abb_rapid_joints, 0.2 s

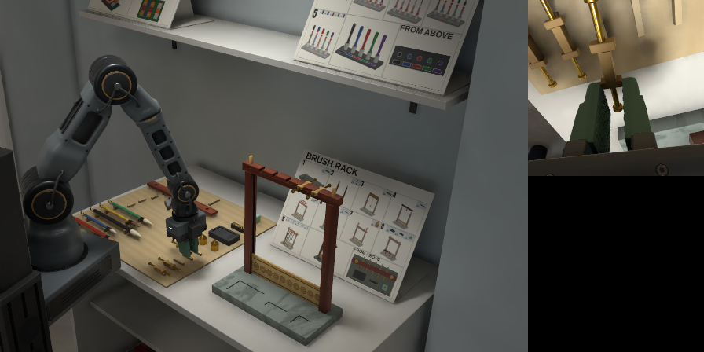R joints 42 27 132 1 18 -111, 315 -226 72, 4 -3 -100, 93 -37 5, 15. Torso joints 496. Base. Camera -915 -1003 986, 82 37 -43, 42 -91 2
MoveAbsJ [41.7,27.4,131.6,0.6,17.8,-110.8], vmax, fine, tool0;
g_MoveTo 14.9;
Set_torso [496.4];
Set_base [0.0,0.0,0.0];

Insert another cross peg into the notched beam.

MoveAbsJ [45.3,20.3,133.4,3.4,19.5,-108.5], vmax, fine, tool0;
g_MoveTo 0.0;
